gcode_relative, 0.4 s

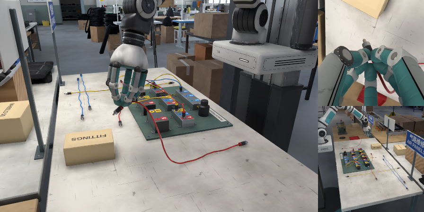R 673 287 188, 27 19 -94, -79 60 -11, 7, tips 0 -13 148, 11 -4 147, 7 9 147, -7 9 147, -11 -4 147. Base. Camera 791 914 437, -31 -87 -39, -94 34 0

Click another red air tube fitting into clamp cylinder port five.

G91 G1 X-86.9 Y-67.9 Z-2.4 A3.7 B16.6 C-17.0 S0.0
M100 (middle) -1.1 -0.1 -0.2
M100 (ring) 0.9 0.0 -0.2
